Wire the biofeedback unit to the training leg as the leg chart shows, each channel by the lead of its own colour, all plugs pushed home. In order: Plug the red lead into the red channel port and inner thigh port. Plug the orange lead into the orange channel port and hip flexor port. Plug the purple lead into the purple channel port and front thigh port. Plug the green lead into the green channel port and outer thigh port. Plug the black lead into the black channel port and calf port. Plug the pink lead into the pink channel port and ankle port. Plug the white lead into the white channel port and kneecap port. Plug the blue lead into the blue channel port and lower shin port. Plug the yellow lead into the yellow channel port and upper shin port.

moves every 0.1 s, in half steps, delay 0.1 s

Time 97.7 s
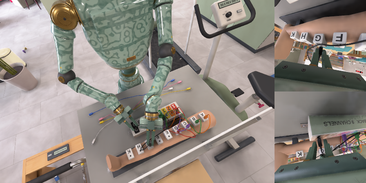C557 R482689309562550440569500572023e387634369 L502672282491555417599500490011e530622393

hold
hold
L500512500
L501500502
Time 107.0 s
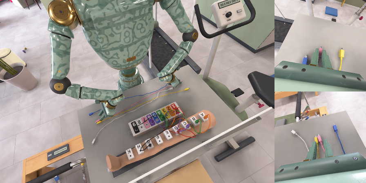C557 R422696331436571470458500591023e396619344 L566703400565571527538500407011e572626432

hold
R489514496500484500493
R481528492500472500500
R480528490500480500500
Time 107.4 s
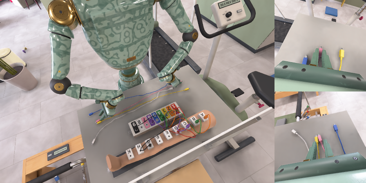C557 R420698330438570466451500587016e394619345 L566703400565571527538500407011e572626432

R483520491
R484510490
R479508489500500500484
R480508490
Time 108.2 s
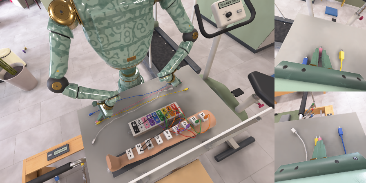C557 R417701328441571462446500584000e392619345 L566703401565571527538500407011e572626432

R505486506
R514476512
R518472514
R513482507
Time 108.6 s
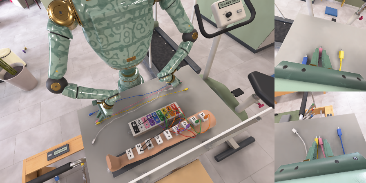C557 R419697329441571462446500584023e392618344 L566703400565571527538500407011e571626432

R504494502
hold
hold
R496516501500496500493
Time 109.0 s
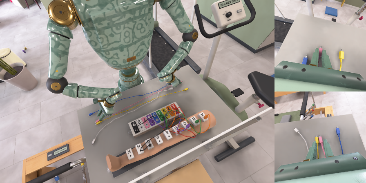C557 R420696330441571462446500584023e392618344 L566703400565571527538500407011e572626432

R492530499500492500500
R489528496500492500500
R488518491
R484510490500500500500
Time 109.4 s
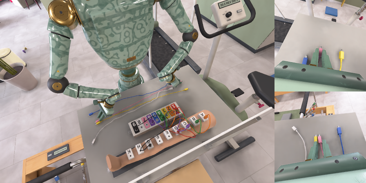C557 R418701329442571459442500582016e392619345 L566703400565571527538500407011e572626432

R481506489
R487502493
hold
hold
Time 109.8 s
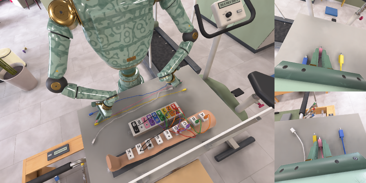C557 R415702327442571459442500582016e391619345 L566703400565571527538500407011e572626432

R500500500500500500484
hold
R500500500
hold
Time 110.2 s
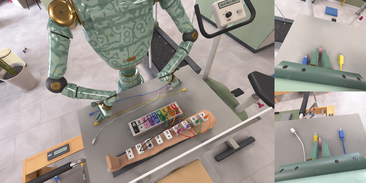C557 R415702327442571459442500582011e391619345 L566703400565571527538500407011e572626432

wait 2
R501484502499504496500 L496480498497496502500
R504466502497510490500 L492458496491494505500
R507452502494516482500e472472487 L488440494485490510500
R511442501490522477500 L483430488480486513500
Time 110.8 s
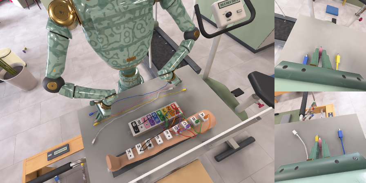C557 R416696327445574461448506585011e387615344 L564695400561575525542496409011e576624434

R516432495489524473500 L475422474478484514500
R521426488489524473500 L468420462478484514500
R527424479489526473500 L459424451478484514500e523462459
R532426470491526472500 L454430445477482516500e523452439
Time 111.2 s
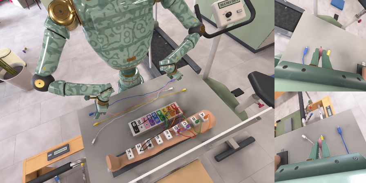C557 R421681325454581464467522592011e380608341 L558679392550585517553486416011e581617432

R537430463491524472500 L452436439477482516500e516454436
R538432460489524473500 L451438437477484516500
R536434459489526473500 L451438437477484516500
R539434459489526473500 L452438439478484517500
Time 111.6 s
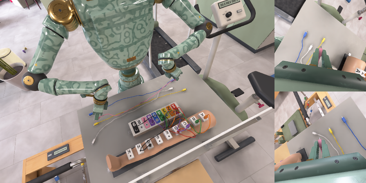C557 R430664316467588465494535594011e378601338 L546664377537593506566478428011e583609419

R539434459489524473500 L452440436477484516500
R539436456489524470500 L451444434477484516500
R539438456489524470500 L447450432477486516500e475494459
R544442455489524473500 L443458430477486516500e468502459
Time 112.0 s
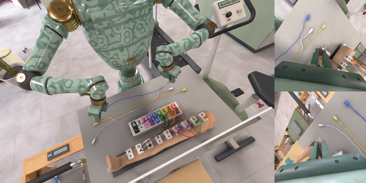C557 R437652308478590464516540590011e378595335 L537654364528596495575475439011e580605410

R549448452489524473500 L442468426477484516500e461510460
R553456448489524473500 L439478423477484516500
R556466446488524471500 L438486424477484516500
R560474443488524471500 L438488424476484514500
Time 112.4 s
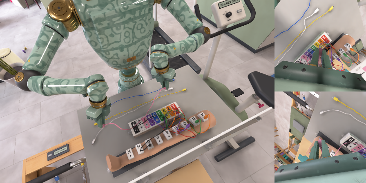C557 R450642295490591459543541580011e384594331 L523648346517597480586475455011e571608401

R561480445489524470500 L437488423474486515500
R564484445489524470500 L437490423474486515500
R562488443488524471500 L438492421474484515500e434530481
R562492443488524471500 L438496424475484517500e434530483
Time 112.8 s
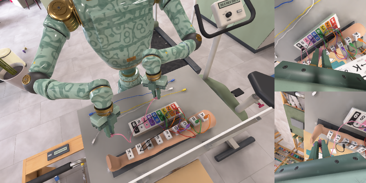C557 R464639283501588453565535567011e393596329 L509646329510593465593479469011e558612395

R562502443488524471500 L440512427474484515500
R559518449488524471500 L448534434474484515500
R546544461488524471500 L463562453476486514500
R530568474488524471500 L479584473476486514500
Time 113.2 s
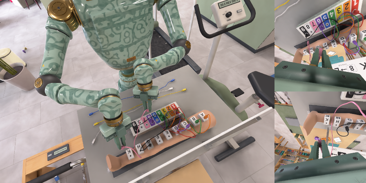C557 R475645273509583445582524551011e402601329 L500655316505587451597485484011e548617393

R516580488488524471500 L491598492474484515500
R504582499488524471500 L498600501474484515500e504540548
R500576503488524471500 L501594504476486514500e503534543
R498566504489524473500 L502582503477486516500
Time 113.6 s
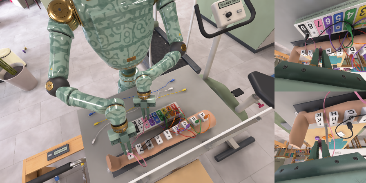C557 R476661271515576436594509533011e403610335 L499675315503577436600494497011e547625402

R498554504490520477500 L502566503480488513500
R500540503492516483500e499522518 L501550504485490510500
R500522503495508491500 L501528504491494505500
R500508503499502496500
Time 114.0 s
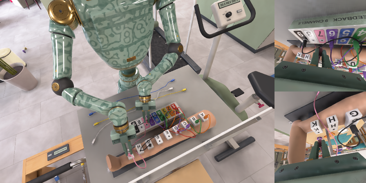C557 R476668272517571432597501524011e403616339 L499684316503571429600500504011e545630407

L501502502
hold
hold
R497510500 L500512503
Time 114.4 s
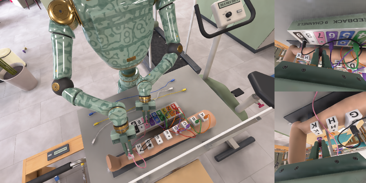C557 R476669272517571432597500524011e402616339 L499684316503571429600500504011e545630407

R497522500 L498522501
R500524500 L500522500
R500518500 L501518502
R500514500 L501518502
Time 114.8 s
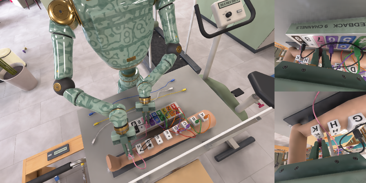C557 R476673271517571432597500524011e404617340 L499689316503571429600500503011e543631408

R498516501 L501516502
L500514503
R498514501
hold
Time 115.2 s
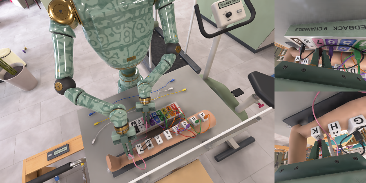C557 R476674272517570431597500524011e404618340 L499689316503569428600500503011e543631408

hold
R499526498 L500526500
R499536498 L502538499
R499538498 L502536499
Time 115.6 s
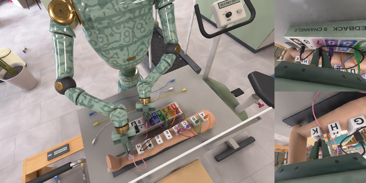C557 R476675272518568429597500524011e404618341 L499691316503568427600499504011e542631408

L502534499
hold
hold
R499528498507500502500
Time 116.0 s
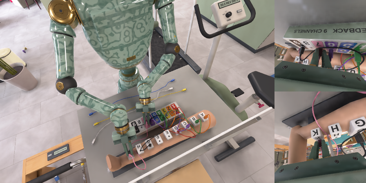C557 R476675272518569429597500524011e405618341 L499691316503568427600500504011e542631408

hold
R500520500 L500520500
R500506500 L501506502e506494495
R500500503 L501500502e508494494
R500498503 L500498503
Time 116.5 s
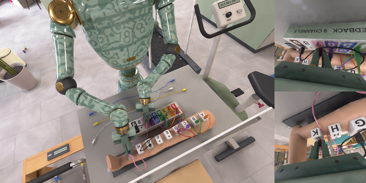C557 R476675272517570431597500524011e404618341 L499691316503570429600500503011e543631408

hold
hold
R500498503500500500512 L500498503500500500512
L500500503
